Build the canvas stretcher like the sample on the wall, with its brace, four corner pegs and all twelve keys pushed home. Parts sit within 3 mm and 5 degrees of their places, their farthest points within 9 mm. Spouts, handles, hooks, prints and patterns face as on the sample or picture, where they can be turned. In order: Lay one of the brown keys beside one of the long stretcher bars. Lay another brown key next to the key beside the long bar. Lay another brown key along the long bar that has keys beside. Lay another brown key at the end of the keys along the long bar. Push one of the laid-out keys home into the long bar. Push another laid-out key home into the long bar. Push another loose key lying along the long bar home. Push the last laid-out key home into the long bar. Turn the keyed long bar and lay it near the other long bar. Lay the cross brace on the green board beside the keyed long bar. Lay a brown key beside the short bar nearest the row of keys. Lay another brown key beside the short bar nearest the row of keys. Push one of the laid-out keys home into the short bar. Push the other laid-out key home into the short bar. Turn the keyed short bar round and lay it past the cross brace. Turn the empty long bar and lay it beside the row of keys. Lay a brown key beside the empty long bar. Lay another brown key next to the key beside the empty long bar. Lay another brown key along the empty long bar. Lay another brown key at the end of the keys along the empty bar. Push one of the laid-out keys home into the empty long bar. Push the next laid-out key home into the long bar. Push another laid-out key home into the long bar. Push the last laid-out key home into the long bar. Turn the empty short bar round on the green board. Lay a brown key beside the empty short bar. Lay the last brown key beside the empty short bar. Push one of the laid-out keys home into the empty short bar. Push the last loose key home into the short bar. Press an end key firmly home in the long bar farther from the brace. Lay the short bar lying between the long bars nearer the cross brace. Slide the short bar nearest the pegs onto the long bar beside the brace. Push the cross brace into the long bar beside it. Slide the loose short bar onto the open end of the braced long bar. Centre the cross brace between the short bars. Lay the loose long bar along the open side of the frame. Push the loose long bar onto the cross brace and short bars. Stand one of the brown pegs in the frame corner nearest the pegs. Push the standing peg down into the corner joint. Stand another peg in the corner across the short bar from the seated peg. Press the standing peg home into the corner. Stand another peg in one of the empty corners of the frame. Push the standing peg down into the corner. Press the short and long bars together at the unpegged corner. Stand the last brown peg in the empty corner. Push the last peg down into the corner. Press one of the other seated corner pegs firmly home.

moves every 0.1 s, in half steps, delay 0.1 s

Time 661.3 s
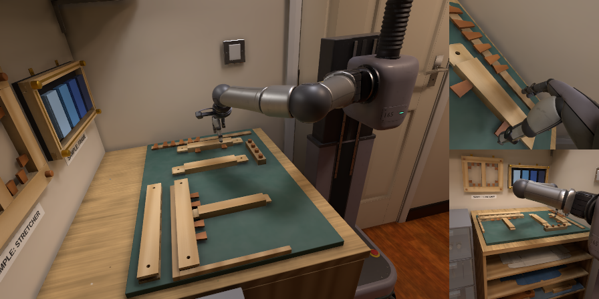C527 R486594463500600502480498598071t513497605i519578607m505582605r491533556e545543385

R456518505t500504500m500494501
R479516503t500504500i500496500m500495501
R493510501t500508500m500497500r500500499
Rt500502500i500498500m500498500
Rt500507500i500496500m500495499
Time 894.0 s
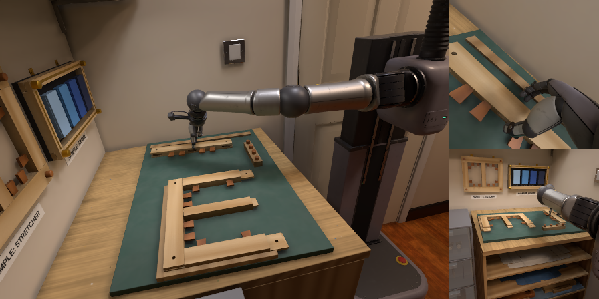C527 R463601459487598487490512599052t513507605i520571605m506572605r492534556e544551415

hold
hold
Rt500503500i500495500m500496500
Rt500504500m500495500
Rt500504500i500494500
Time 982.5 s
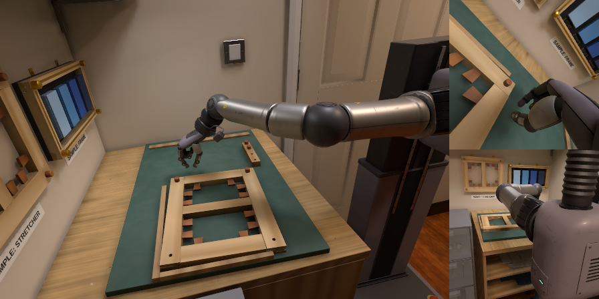C527 R472595415497600500400497499011t513523604i513556605m505537562r492534556e548548365

R615496577500490497500
R615496577500488497500
R615498577500488497500
R615498577500488497500
R612498576501490499500
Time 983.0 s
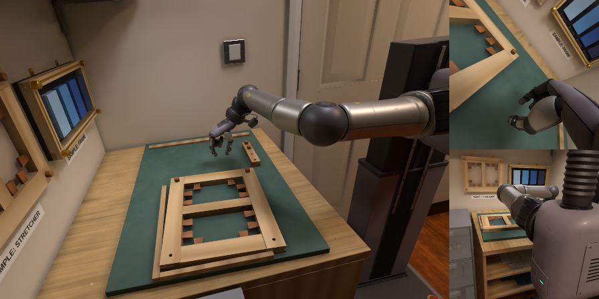C527 R493595429499600500400499491014t513520604i513558606m505536562r492534556e547549367

R611496575501490499500
R599496564499492499500
R579498552499492499500t500501500
R555498534
R530498519
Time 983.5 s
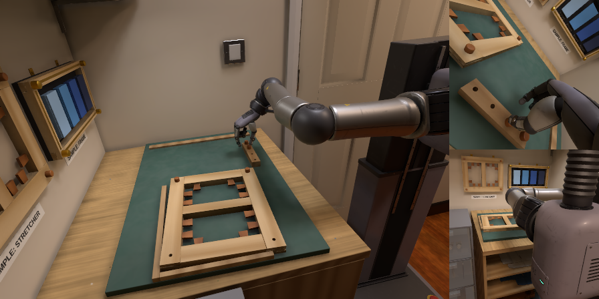C527 R513594444499600500401499485014t513521604i513558606m505536562r492534556e545553377

hold
hold
hold
hold
R503508500
R503518500
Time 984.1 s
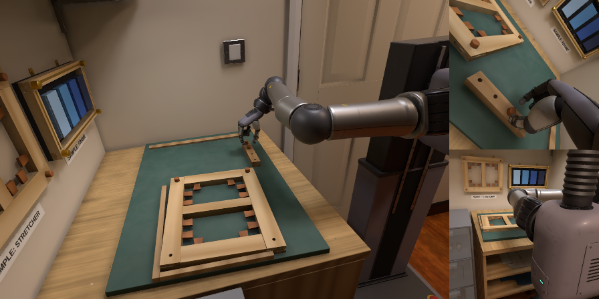C527 R515594445500600500401500484014t513521604i513558606m505536562r492534556e545554379

R503524500
R501522499
R501514499
hold
hold
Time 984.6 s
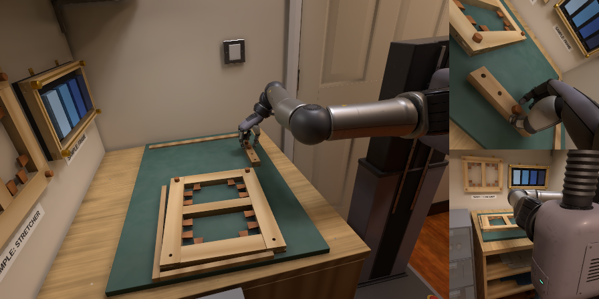C527 R515598445500600499401500484014t513521604i513558606m505536562r492534556e545554379

Rt500504500i500495500
Ri500494500
Rt500504500i500494499
Rt500504500i501494499
Rt500504500i500499500
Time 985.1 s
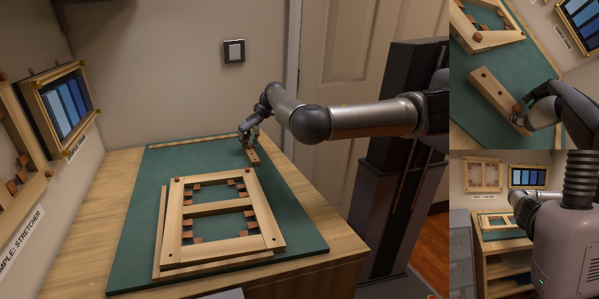C527 R514599445500600500401500484007t513525604i513553606m505536562r492534556e545554379

Rt500504500
Rt500502500
Rt500503499i501494498m500500499r500500499
Rt500506498i501489497m500500497r500500497
Rt500507498i501488497
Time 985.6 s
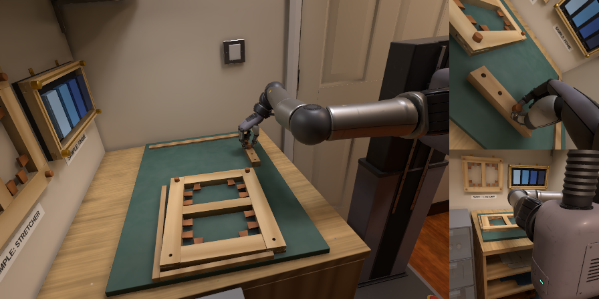C527 R514599445500600500401500484003t513529604i513552606m505537561r492534555e545554379

Rm500500497
R504500499501500499500t501507497i502488496m500500497r500500498
Rr500500498
Ri502489496m500500497r500500498
Rr500500498
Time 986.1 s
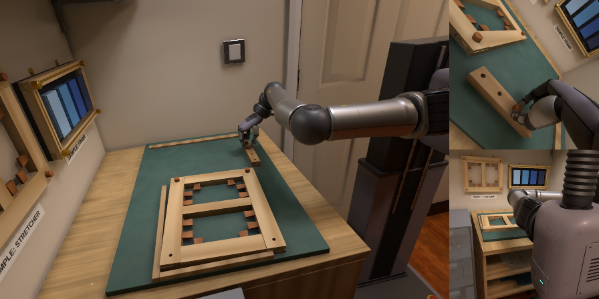C527 R514599445500600500401500484003t513529604i513552606m505537557r492534551e545554379

hold
Rm500500498r500500498
R504490499
R504476499
R502460493m500501498r500501498
R495448480
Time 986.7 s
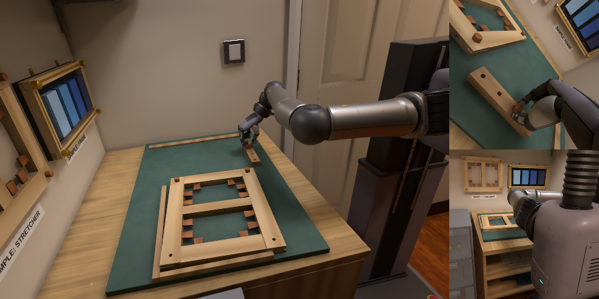C527 R514597445500600500401500484003t513529603i513551605m505537554r492534549e545554378

R481452452
R466468418
R452484390
R445494374e529454395
R443496368e536454397
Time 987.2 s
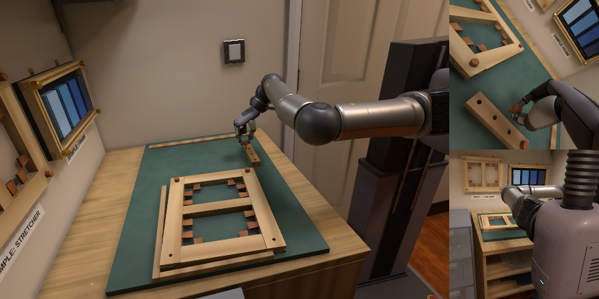C527 R510590434500600500401500484003t513528603i513551605m505538553r492535547e547550369

R444496367e542458403
R444496367
R444498367
R443498368
R443498368
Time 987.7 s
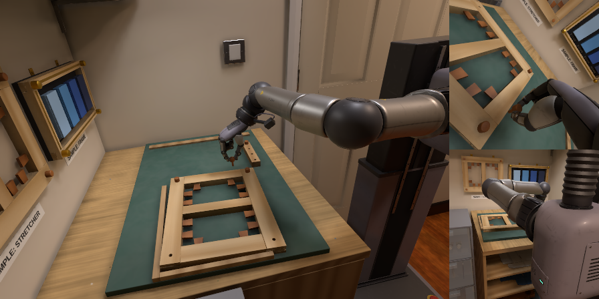C527 R496590405501600500401501485003t513528603i513551605m505538553r492535547e557542346

R444498367
R444498367
R444498367
R443498368
R443498368
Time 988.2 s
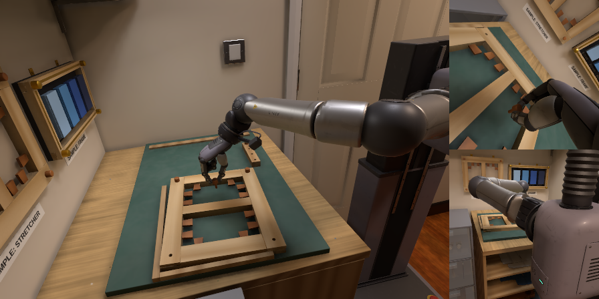C527 R484590378501600500401501484003t513528603i513551605m505538553r492535547e564541337

R443498368
R443498368
R443498368
R444498373
R449498381
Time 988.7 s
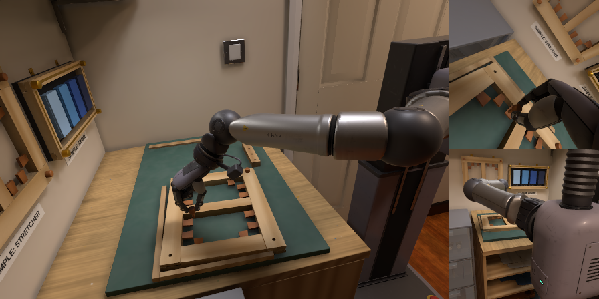C527 R472590352501600501401501484003t513528603i513551605m505538553r492535547e565544335

R460504402
R474516432
R485518460
hold
R499506493
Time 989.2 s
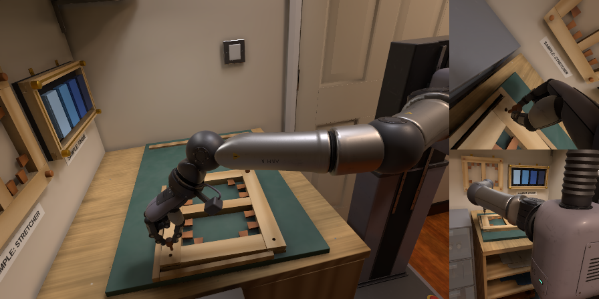C527 R465592336501600500401501484003t513528603i513551605m505538553r492535547e562548337

hold
hold
R501498501
hold
R503500503
R504504504499500501500
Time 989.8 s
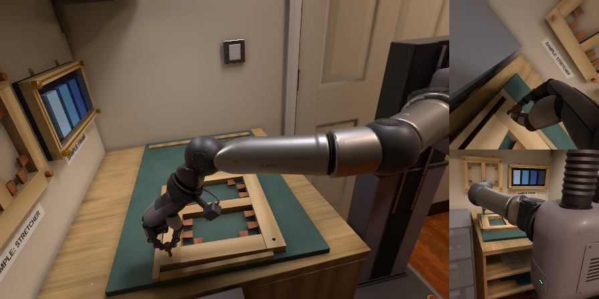C527 R465593335500600500401500484003t513528603i513551605m505538553r492535547e562548338

R504506504
R504506502
R503506500
R503506500
hold
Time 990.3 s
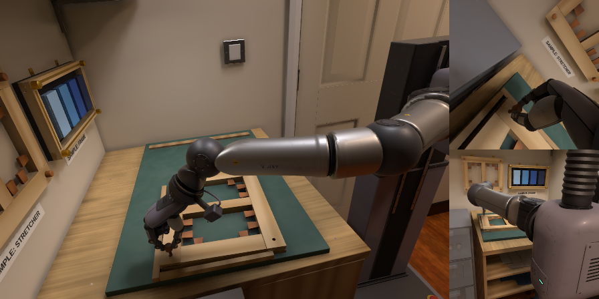C527 R465594335500600500401500484003t513528603i513550605m505538553r492535547e562549337

hold
hold
R500498500
R500494500
hold
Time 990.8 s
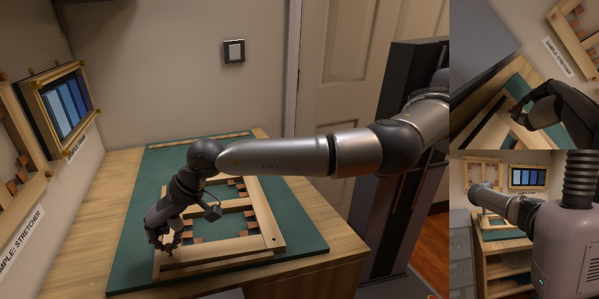C527 R465594335500600499401500484003t513528603i513550605m505538553r492535547e562549338

hold
hold
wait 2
R501502501
R501506501
R501508501
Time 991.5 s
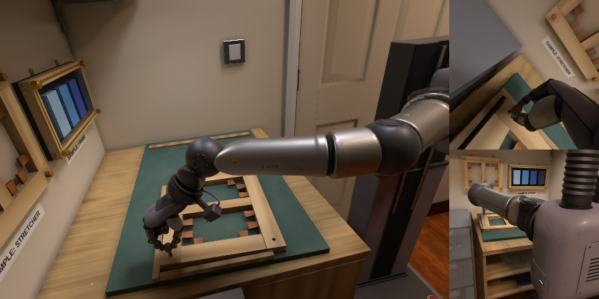C527 R465595335500600499401500484003t513528603i513550605m505538553r492535547e562549338

R503508500501500501500
hold
hold
hold
hold
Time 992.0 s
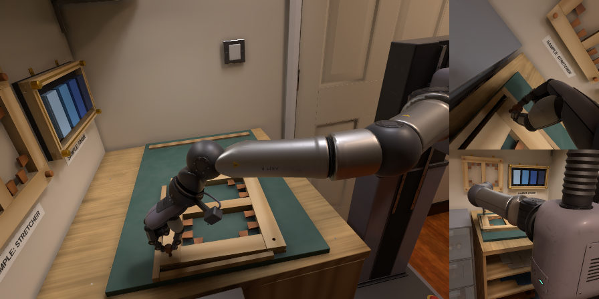C527 R465595336499600500401499484003t513528603i513550605m505538553r492535547e562549338

hold
Rt500504499i501495498
Rt499500500i500499500
Rt500499500i500502500
Rt500497500i499503500
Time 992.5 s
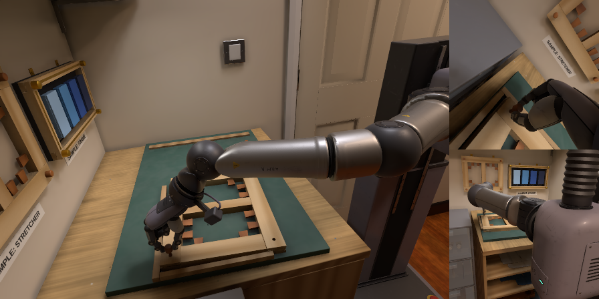C527 R465596336499600500401499484005t512527604i513551605m505538553r492535547e562549338

Rt501496500i500504500
Rt501493500i500507500m500500502r500499502
Rt500495500i500506500m500497504r500499504
Rt500496501m500498506r500498505
Rm500499506r500499505
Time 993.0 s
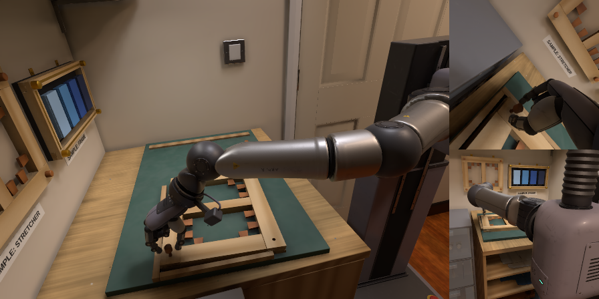C527 R465596335499600500401499484015t513520604i513559605m505535557r492534551e562549337

Ri500501500m500501505r500500504
R501492501t500499500r500501503
R501482501
R501474501m500500501r500500501
R503468500m500500501
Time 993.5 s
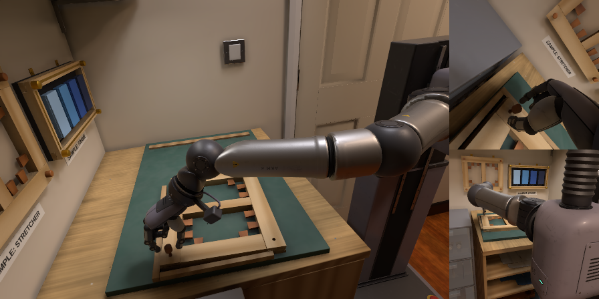C527 R465594336499600500401499484017t513518605i513560605m505536561r492534555e562549338

R503474500
R503482500
hold
hold
hold
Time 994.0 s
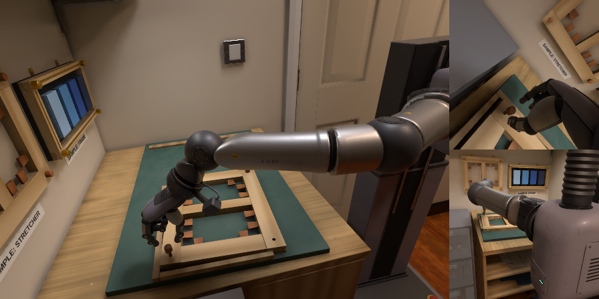C527 R465591336499600500401499484017t513518604i513560605m505536562r492534555e562547338

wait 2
R489498497500500503500
R478498493498500504500
R472500493500500506500
R476506495
R486510496
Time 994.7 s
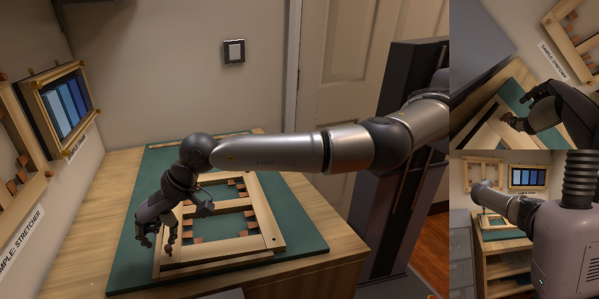C527 R460591335497600500401497484017t513518604i513560605m505536562r492534555e559549341

R493514498
R499516501499500501500
R499520501t499500500
R499524501
R499524501
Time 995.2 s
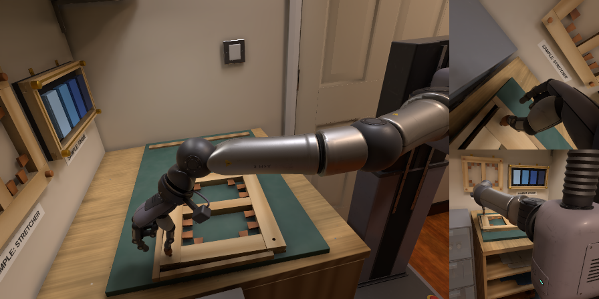C527 R460593334497600499401496484017t513519604i513560605m505536562r492534555e558550343

hold
Rt498499501
Rt498498501
hold
hold
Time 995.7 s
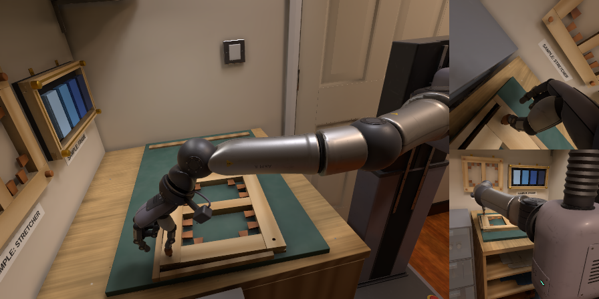C527 R460593334497600499401497484016t514520604i513560605m505536562r492534555e558550343

R496524501t497497501
R494526503
hold
hold
Rt498502501
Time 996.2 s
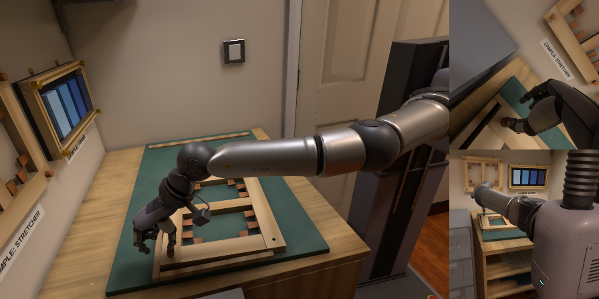C527 R460595335497600499401497484020t513515605i513560605m505536562r492534555e558551343

Rt498503501
hold
Rt498503500
R497516500
R493518498t498504499
R492520497
R492524497
R493522498t499505499
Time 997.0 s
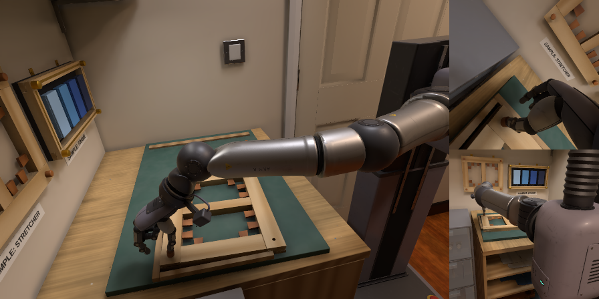C527 R459595334497600499401497484020t512515605i513560605m505536562r492534555e557551344

Rt499507499
hold
Rt499507499
Rt499507499
Rt500508499
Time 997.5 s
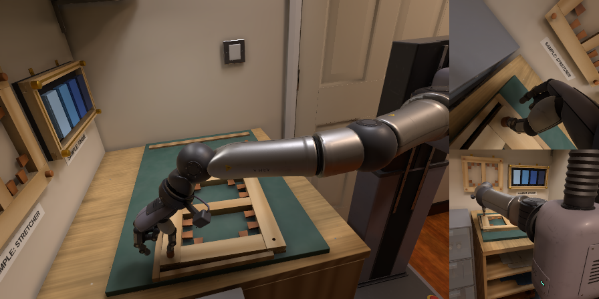C527 R460595334498600499401498484019t512516604i513560605m505536562r492534555e557552345

R493518498
R496508498
R499498501t500509499
R508488506
R521478514
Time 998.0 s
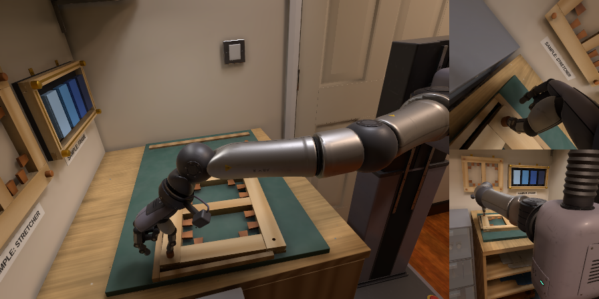C527 R459595335498600499401498484016t512520604i513560605m505536562r492534555e558551343

R532470517t500503500
R536470519t500496501
R526480514t500494501
hold
hold
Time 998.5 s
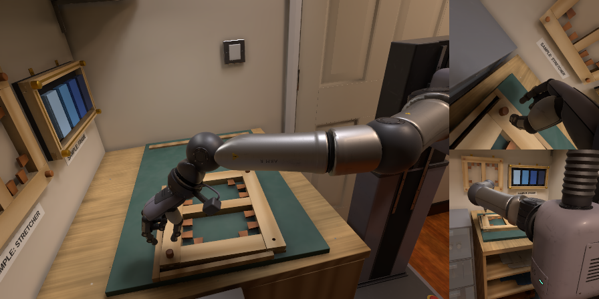C527 R464591338496600499401496484015t512521604i513560605m505536562r492534555e563547337

hold
hold
R523498501500498503500t501495500i500504500
R545500505498496507500t501488500i500511500
R580500508498494513500t500489500
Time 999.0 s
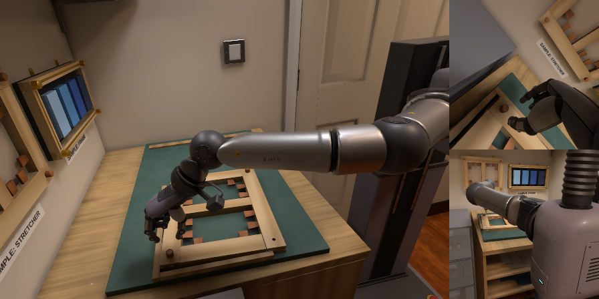C527 R467591338495600499402495483023t513515604i513565605m505536562r492534555e565546334

R607500511498494515500
R625502513498494518500
R634502517498492518500
R635502518496492520500
R635504518496492520500e609506453
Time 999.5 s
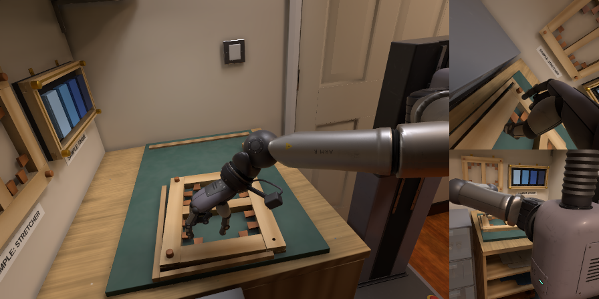C527 R490592340483598496404482479034t512507604i513571605m505536562r492534555e586541320

R629504518496492520500e607516460
R620506516498492518500e596526469
R601510514498494513500e579524480
R583514511498496507500
R566520510
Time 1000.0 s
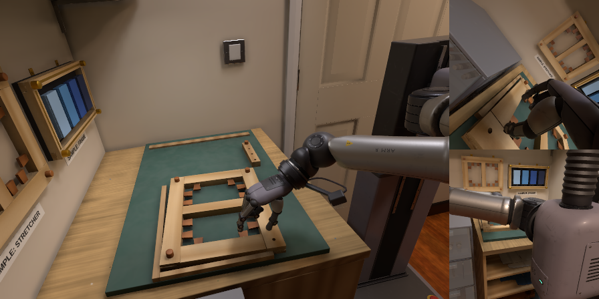C527 R512593343472596493408471475034t512507604i513571605m505536562r492534555e605545314

R551522508
R532516506
R517508504
hold
hold
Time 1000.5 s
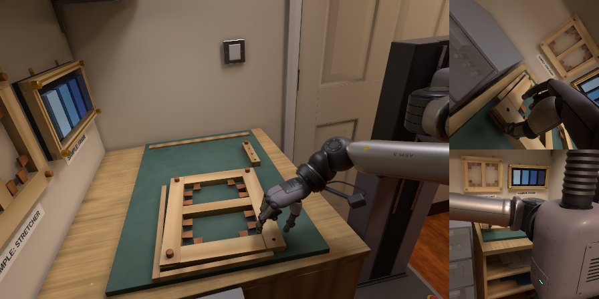C527 R518596344472596492408471475034t512507604i513571605m505536562r492534555e610546313

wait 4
R500500500
hold
hold
R501498501
hold
hold
R500508500
R499516501500500503500
R499522501
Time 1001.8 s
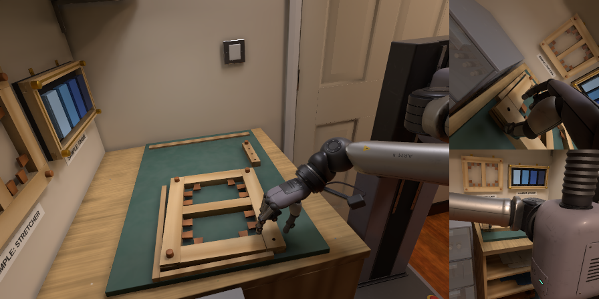C527 R518597344472596492408471475034t512507604i513571605m505536562r492534555e610547313

R499522501500498500500t501501500i500499500
R500520500502498496500
R500518500502500490500t500501500
R501516501502500490500
R500516500503500492500t500501500i500499500
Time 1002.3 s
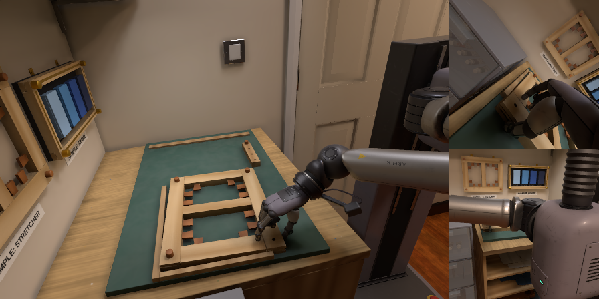C527 R518601344474596493407473474033t513508604i513571605m505536562r492534555e608548313

R497518500502498496500t500508500i500491500m500500499r500500499
R494518500501498499500t501519498i501479498m500500498r500500498
R494518500500498500500t503533491i504465491m500500497r500500497
R493518501500496503500t503535488i505461488m500500497
R492518500500496503500t503536487i505460487m500500497r500500498e494528500
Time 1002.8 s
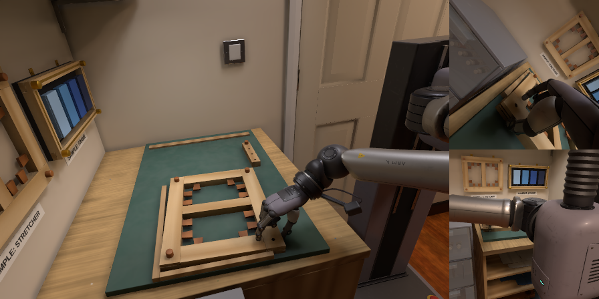C527 R518601344472596492408471473025t514514604i513568605m505536560r492534553e607549313

R489520499501496504500t503538485i505462485m500500497r500500498e493528501
R485518498500494506500t503539484i506467485r500500498e492526500
R486518496498494507500t502538485i505469487m500500497r500500498e492524500
Rt501532490i504475491r500500498
R483518496t500521495i503484495
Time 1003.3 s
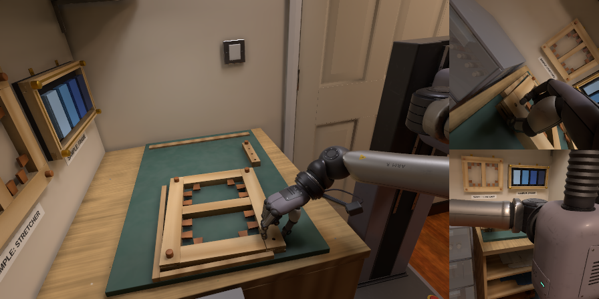C527 R518601344467594489411466470018t515516604i512557604m505536555r492534550e607553313

R485514495501500499500t500507499i501495498m500500501r500500501
R486512496502502496500t500501500i500500499m500500502
R490508495502504496500t499500500i500502500
R494506497502504496500t499501500i499504501
R497502497500504497500t499500500i499506501
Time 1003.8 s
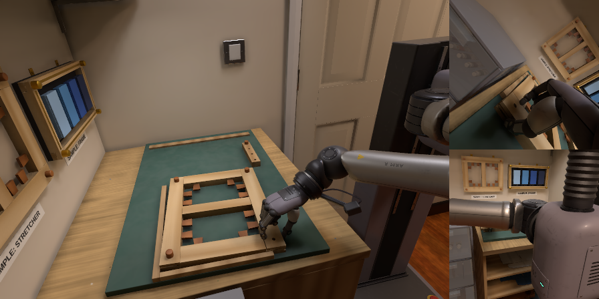C527 R517601344469595490410468471022t516511604i513556603m505536556r492534551e607552313

R499500499500504497500t499497500i499510502
R501498499500504500500t498495500i499516502m500500502r500500503
R503496500500504503500t498496500i500520502m500500504r500500504
Rt498499500i500523501m500500505
Rt499501500i500524500r500500502
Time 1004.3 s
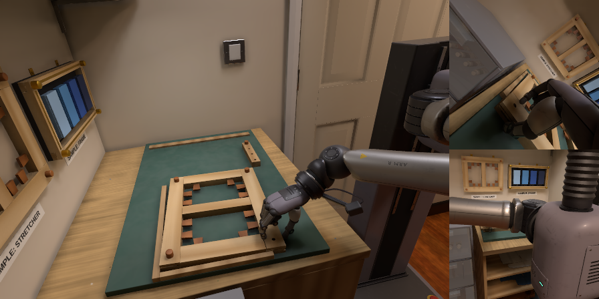C527 R518601344470595491409468474029t514507604i513560604m505536559r492534554e608550313

Ri499509500
Ri500495500r500500501
Ri500491501
Ri500493500
R504498502
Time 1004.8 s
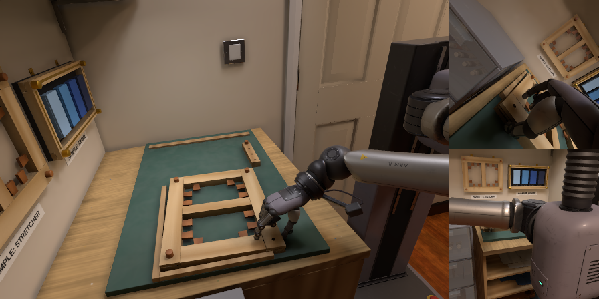C527 R517601344469595491409468474034t513508604i513572605m505536562r492534555e609551313

R508498500
R510490502
R507476502
R504464502
R503460500
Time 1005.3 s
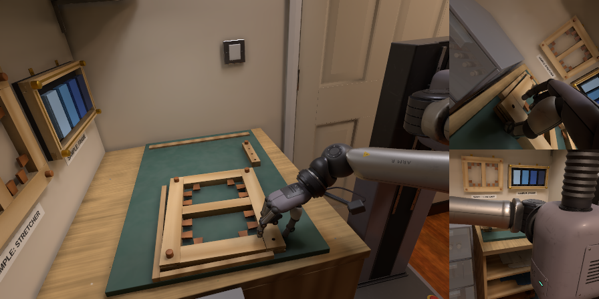C527 R518598344469595491409468474032t513508604i513570605m505536562r492534555e610548313

R503466500e506484500
R501478501
hold
R501496501
hold
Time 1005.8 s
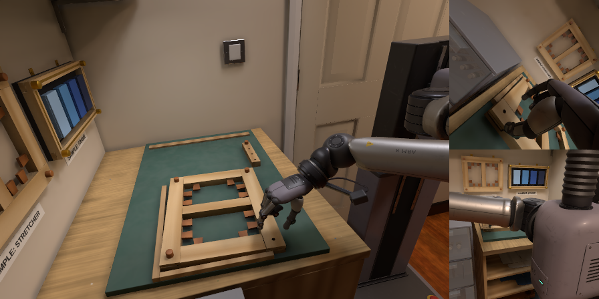C527 R518594344469595491409468474032t513508604i513570605m505536562r492534555e611546313

hold
Ri500501500m500500501
Rt500496501i502506501m499501510
Rt500489501i504512501m499512529
Rt500484500i505513500m499537540
Rt500486498i506512498m501549531
Rm501541513
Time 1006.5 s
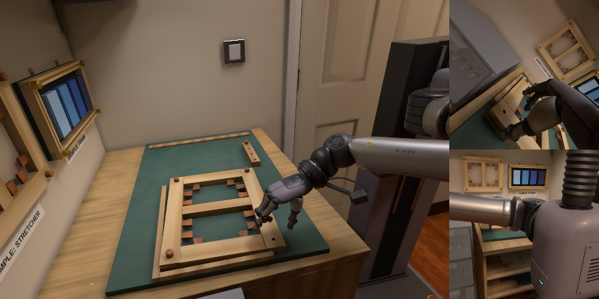C527 R518594344469595491409468474071t513493604i518585605m504568604r492534555e611546313

Rm501522501
hold
Ri500501500
hold
hold
hold
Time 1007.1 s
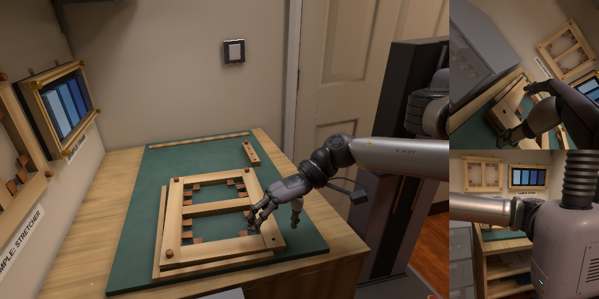C527 R518594344469595491409468474081t513490603i520590604m505589605r492534555e611546313

R503498503497516497500t500513501i500492501m500491500
R505498506495536494500t500516501i500488501m500487500
R511500509492560488500i500487500m500488500
R514498512491576487500i500496500m500495500
R512498513491576487500i500495500m500495500
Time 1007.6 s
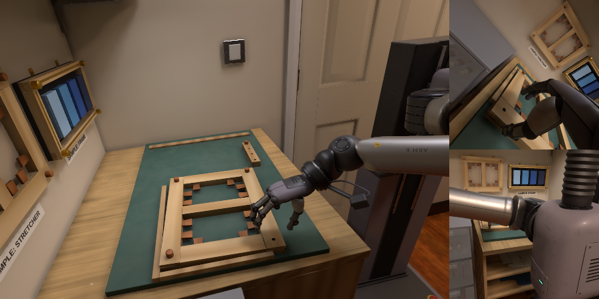C527 R520594345473596496404473501058t513505604i520576605m505577605r492534555e616537315

R508494512493570490500e492362553
R507494510495562491500
R502492509493560493500e416326625
R505492509490566492500
R509494513489578488500
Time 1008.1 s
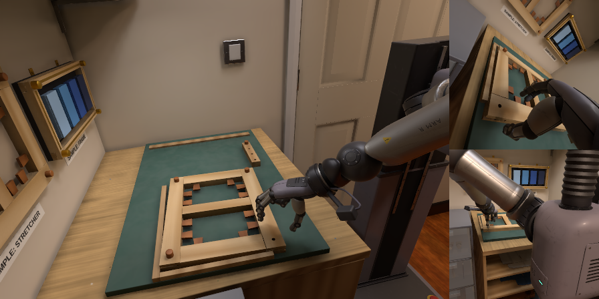C527 R521594348479598501414481546055t513506604i520573605m505573605r492534555e606506333

R516498515490588482500
R519500515490594480500
R519502515488598478500
R516502515487598480500
R514502512488594481500
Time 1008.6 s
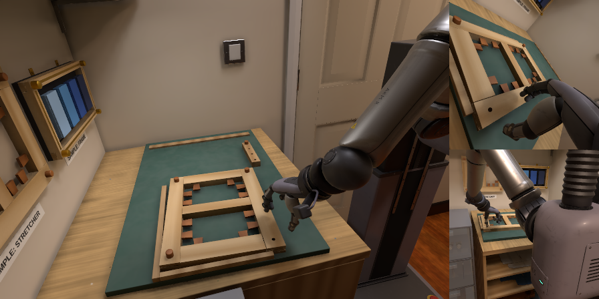C527 R523594350490600502452493588055t513506604i520573605m505573605r492534555e592499346

R509504510491582484500
R509514510492558488500
R509520510496534493500
R508518509
hold
